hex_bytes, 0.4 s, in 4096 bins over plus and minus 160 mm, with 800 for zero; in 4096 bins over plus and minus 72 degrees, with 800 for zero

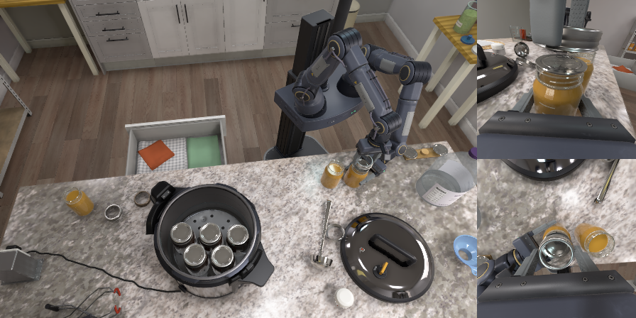R 504 1004 681, 0 100 0, -99 0 -14, 70. L 497 1112 676, -83 24 -50, -52 0 86, 77. Base. Camera 1168, 0 82 57, 100 1 0

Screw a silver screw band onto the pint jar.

8008008008008008007318018007FD80380280364E800800800
